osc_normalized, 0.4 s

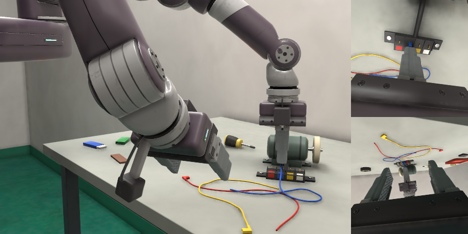R 510 -92 917, 15 76 -63, -98 18 -3, 70. L 622 221 851, 3 -2 -100, 100 -1 3, 0. Camera 637 -618 1089, -29 94 -18, 95 30 0

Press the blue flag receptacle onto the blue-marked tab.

[-0.003, -0.002, 0.001, 0.000, 0.000, 0.000, -0.49, -0.010, 0.006, -0.060, 0.000, 0.000, 0.000, 1.00]
